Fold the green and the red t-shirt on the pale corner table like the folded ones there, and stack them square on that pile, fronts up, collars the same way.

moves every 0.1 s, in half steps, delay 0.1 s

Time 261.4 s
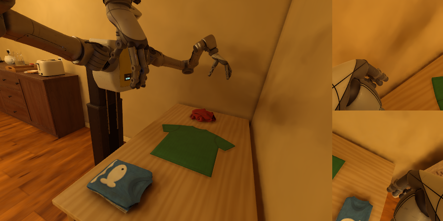C523 R474517358471593523573537443103t509490633i525612635m507613635r489613631e388488351 L591539510500600500410500543104t509510633i525388635m506387635r489387631e549538592

hold
hold
R502502506502500499500
R506510521508502500500
R513524540518506499500
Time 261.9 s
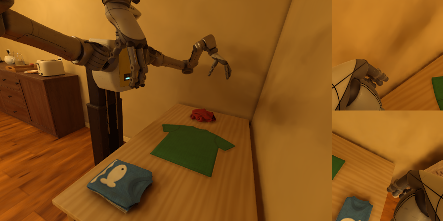C523 R474517358471593524573538443103t509490633i525612635m507613635r489613631e389488351 L591539510500600500410500543104t509510633i525388635m506387635r489387631e549538592

R521538561531508498500
R527548582543514498500e514518490
R529552604554520502500e518522489
R530550624566530507500e523528487
R528544640579538516500e523536485
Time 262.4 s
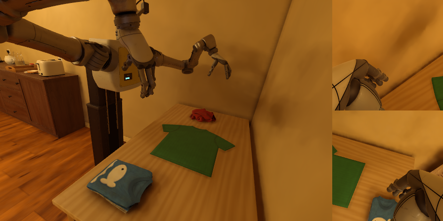C523 R481528380476578557567556451103t509490633i525612635m507613635r489613631e393493348 L591539510500600500410500543104t509510633i525388635m506387635r489387631e549538592

R525532644588550527500e523542485
R527520642597560544500e523546485
R532510632606570562500e521554486
R543504611610578582500e522558488
R561504579610584596500e520560490
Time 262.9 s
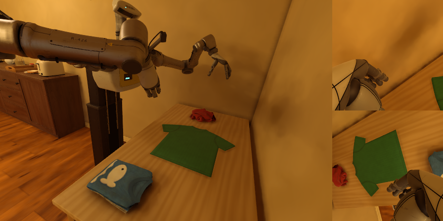C523 R491531416505504600521598495103t509490633i525612635m507613635r489613631e398505344 L591539510500600500410500543104t509510633i525388635m506387635r489387631e549538592

R584510533604588598500e511560493
R606520479590590587500e505552495
R618530430571592570500e501542498
R613546398554592562500e499538498
R595570393552590567500e506542498
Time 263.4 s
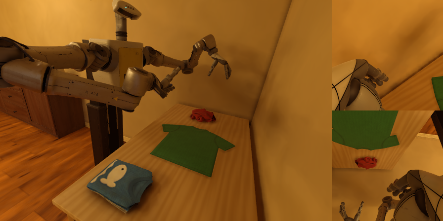C523 R520534412582469547484568572103t509490633i525612635m506613635r489613631e400517343 L591538510500600500410500543104t509510633i525388635m506387635r489387631e549538592

R573598409559582579500
R548622441568574589500
R522640475572566594500
R493644506568558595500e541570505
R469642529561550595500e539570508
